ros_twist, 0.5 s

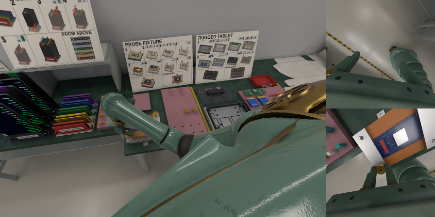R 424 -84 75, 1 0 -100, -71 -70 0, 24. L 323 471 199, 0 0 -100, 0 -100 0, 110. Base. Head -38 53. Camera 114 -45 624, 47 -37 -80, -62 -79 0

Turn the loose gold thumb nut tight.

right_twist: {linear: {x: 0.001, y: 0.000, z: 0.000}, angular: {x: 0.00, y: 0.00, z: -0.31}}
right_gripper: {position: 0.034}
left_twist: {linear: {x: 0.000, y: 0.000, z: 0.000}, angular: {x: 0.00, y: 0.00, z: 0.00}}
left_gripper: {position: 0.110}
cmd_vel: {linear: {x: 0.000, y: 0.000}, angular: {z: 0.000}}
head: {pan: 0.00, tilt: 0.00}
